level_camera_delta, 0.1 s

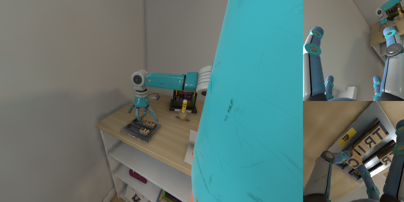R -51 322 484, 0 100 0, -49 0 -87, 23, tips 0 -17 123, 89 0 114, 0 19 123, -88 0 115. L -436 -34 -169, 17 7 98, 98 -11 -16, 126, tips 0 73 123, 73 0 123, 0 -73 123, -73 0 123. Base. Head -59 25. Camera 376, 0 42 91, 100 0 0

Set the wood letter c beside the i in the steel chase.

R500514500500500500485t500503499i500500500m500496499 L500500500 B500500500
